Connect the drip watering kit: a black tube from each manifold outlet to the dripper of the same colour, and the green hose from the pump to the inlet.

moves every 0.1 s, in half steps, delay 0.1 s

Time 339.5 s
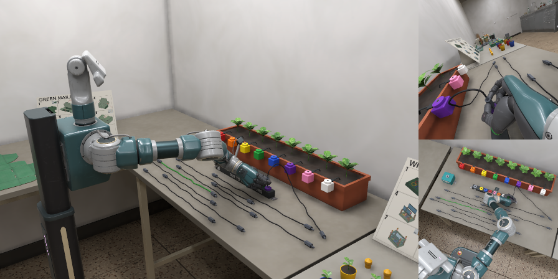C521 R554694632586550511515496401002t517534606i518558608m507545562r490543555l478542550e491633585

R498510501
R495508503t501512494i503486491
R496512505t501515492i504484488
R496512505t502517491i504481487
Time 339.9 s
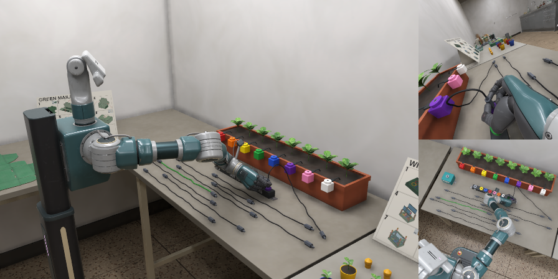C521 R554696631586549511515496401002t517534606i519558608m507545562r490543556l478542551e491634585

Rt502519489i504479485
Rt502522487i505477482
Rt503524485i505476480
hold
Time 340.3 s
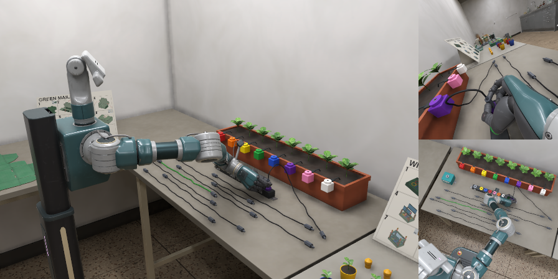C521 R554696632586549511515496401002t517535605i519558608m507545562r490543556l478542551e491635585

hold
R493514505
R492522506
R491528509
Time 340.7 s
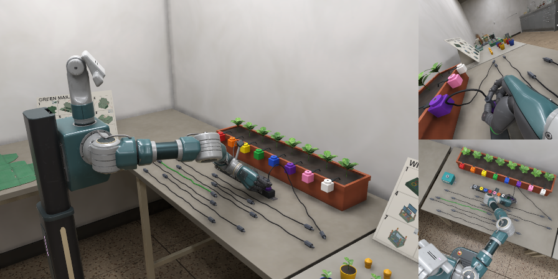C521 R554697632586549511515496401001t517535605i519558608m507545562r490543556l478542551e491635586

R492530510
R491534511t504523485i505475481
R490536510
R489536508t503521488i505475482
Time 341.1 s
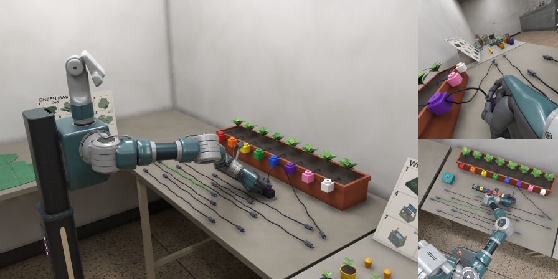C521 R554698633587548511515496401000t519538602i519559607m507545562r490543556l478542551e490637587

R489532508
hold
hold
R490532507500498503500
R490534507
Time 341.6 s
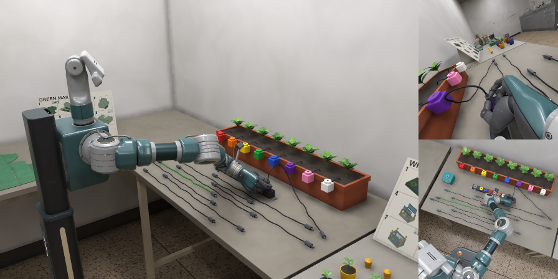C521 R554699633587548511515496401000t521539602i519560608m507545562r490543556l478542551e490638588

hold
R490526507
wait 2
R491516504
R491508501
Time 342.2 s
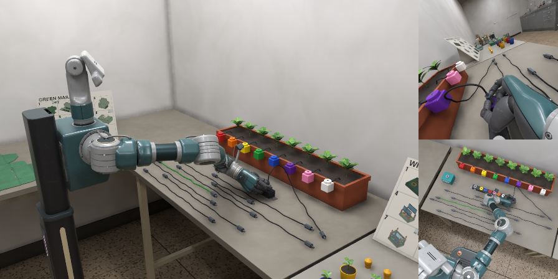C521 R554700633587548511515495401000t522539602i519560608m507545562r490543556l478542551e489638588

R493500500
R493494497
hold
R493496500
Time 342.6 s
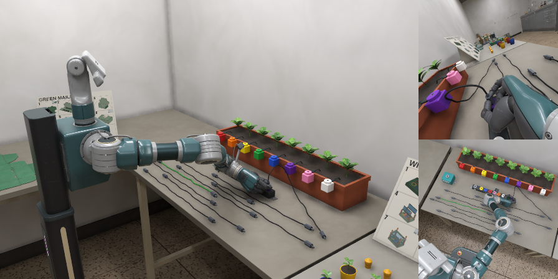C521 R554699632586550512516495401000t520539603i518560608m507545562r490543556l478542551e490637586

R493496500
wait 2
R494498499t501511494i503485491
Rt500501500i500499500
Rt500499500i500501500
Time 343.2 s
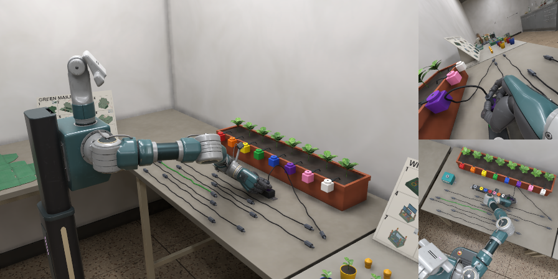C521 R554699632586549512516496401000t520538604i519560609m507545562r490543556l478542551e490636586

Rt500499499i499501499
R497500500t500498500i500501499
R496498501t500498500i500502499
R488484496t498490501i499508498m500499504r500499504l500499503
R478468489t497488502i498508498m500498507
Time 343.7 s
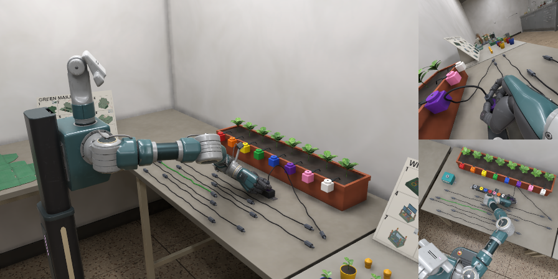C521 R554699632586550512516496401005t520534604i518564609m507545563r490543556l478542551e490636586

R478452472500498503500t498492502i499505499m500499508r500498507l501498506
R487448453499492508500i500501500m500499507l501500503
R510456437495482521500t499500501m500500505r500501503l500501503
R525470431490474531500r500500502l500500502
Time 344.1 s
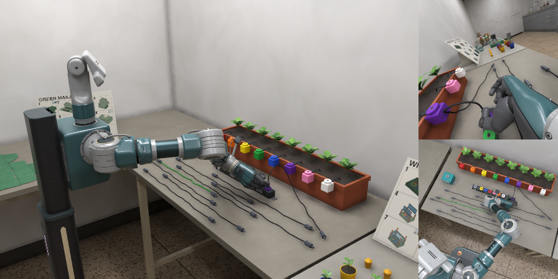C521 R550690626583553514520496402017t518525606i517570607m507543572r490541563l478540556e493629578

R536482436488470538500r500500502l500500502
R537490445485468538500r500499502
R538496449484466536500l501500501
R537498452481466535500
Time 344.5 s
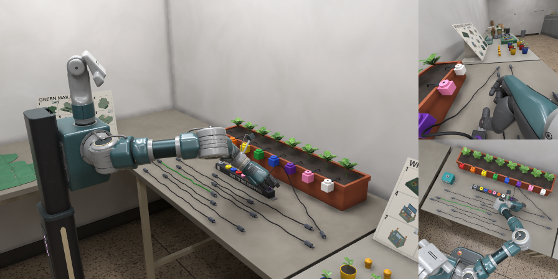C521 R557688613563574524541496409017t517525607i517570607m507544574r490541565l478540558e495620557

R538498449480466534500
R538498449477468533500l500499501
R538498449476468532500e494504460
R538498449473468531500e495512469
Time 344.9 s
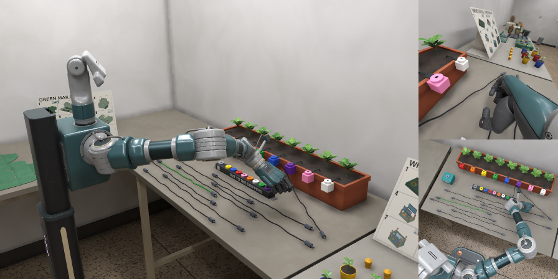C521 R564689603537590524561496421017t517525607i517570607m507544574r490541566l478540559e493616545

R535500449472466530500e497506482
R535500449470466526500
R532498448467466523500
R531500447465466523500
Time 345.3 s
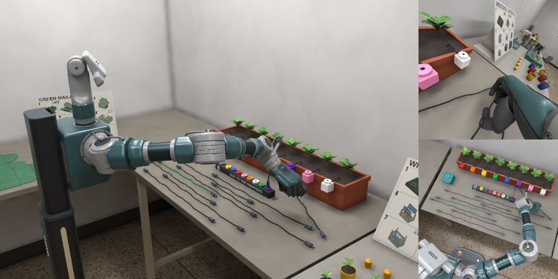C521 R570690592513598512578497438017t517525607i517570607m507544574r490541566l478539560e492617541

R531500447465466523500
R529500448465466520500
R529500448463466516500
R528500446460466513500e507524517
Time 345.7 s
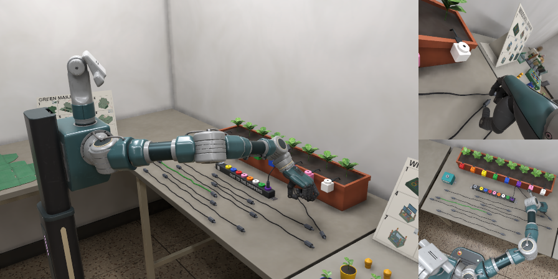C521 R576690580497599490591498458017t517525607i517570607m507544574r490541566l478539560e493617543

R525502446461466510500
R525506446461468510500
R525508446461468508500
R525512448459466504500e502524506
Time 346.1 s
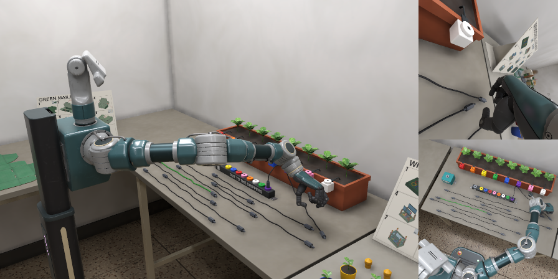C521 R582691567494592462598499481017t517525607i517570607m507544574r490541566l478539560e494620545

R521518451460466502500e500530497
R519524455464470501500
R515532465470476499500
R510538476479482498500
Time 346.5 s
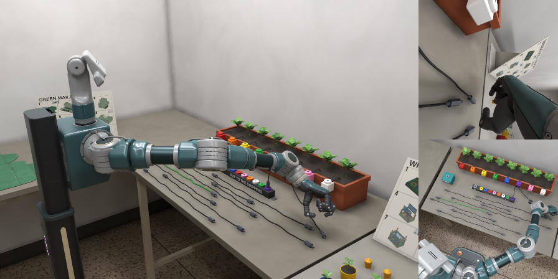C521 R587694557502579439600499503017t517525607i517570607m507544574r490541566l478539560e494625545

R505536487489488498500
R501528492e498532501
R498514497499500498500
hold
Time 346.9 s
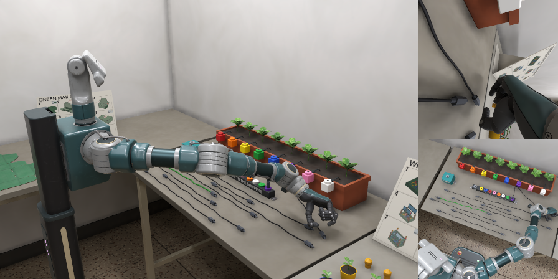C521 R589701554507574434599499510017t517525607i517570607m507544574r490541566l478539560e494629546

hold
hold
R497512500500500503500
R497526500500502503500
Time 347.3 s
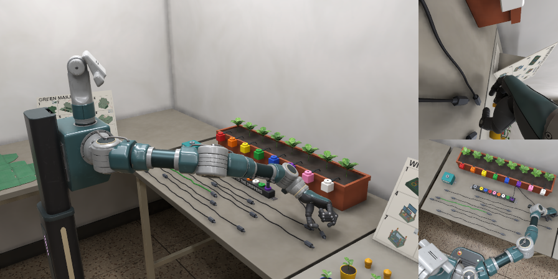C521 R589701554507574433600499510017t517525607i517570607m507544574r490541566l478539560e494631546

R498534501500502503500
R498532501500502503500
R498526501
R496520501
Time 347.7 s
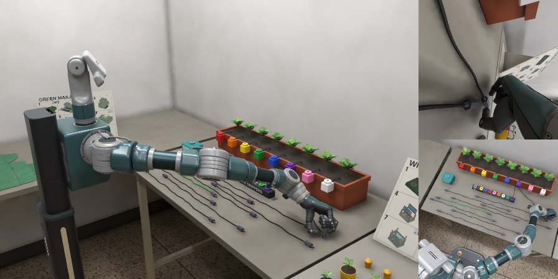C521 R589708553504574433600502508017t517525607i517570607m507544574r490541566l478539560e494635550

R496508501
hold
Ri500499501
hold
Rt501500500
Rt501505500i501495501
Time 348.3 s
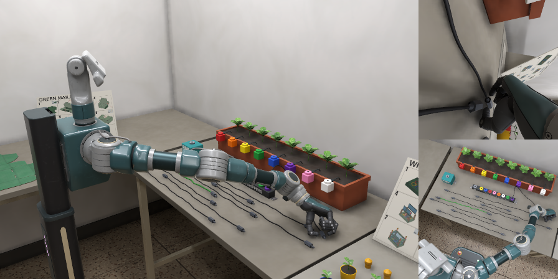C521 R589709554505574433600501508016t517525606i517569607m507544574r490541566l478539560e494637551

R498502497
R497502495
Ri500495500
Rt500501500i500495500
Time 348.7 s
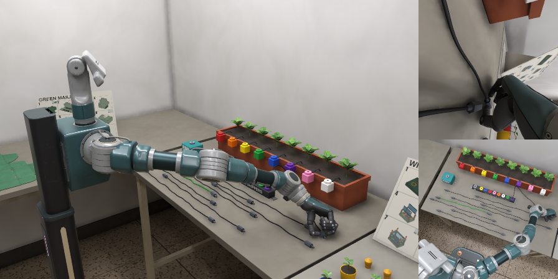C521 R590709553505574433600501508010t517529606i518565608m507544574r490541566l478539560e494637551

Rt500501500
Rt500502500i500495500
Rt500503500
Rt500504500i500496500
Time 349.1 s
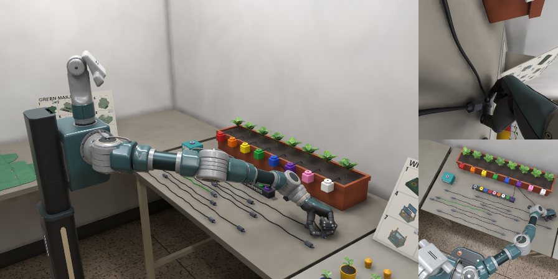C521 R590709553505574433600501508006t517531606i518561607m507544574r490541566l478539560e494637551

Rt501503498i501496498
Rt502513493i503487493m500500498r500500498l501500498
Rt504522486i505479486m500500497r500500497
Rt503525484i504477484m500500497l501501497
Rt503525484i503477484m500500497r500500497
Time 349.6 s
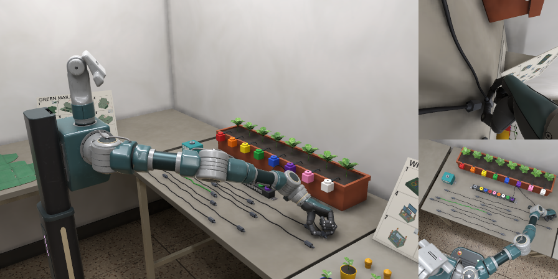C521 R590709553504574433600501508002t518534605i520558606m507544572r490540564l479539558e494637551

R494498499t503524485i505477484m500500497r500500497l501501498
R496490498m500500497l500500498
R496476498m500500497r500500497l500500498
R497460500t502520488i505479485m500500497l500500498
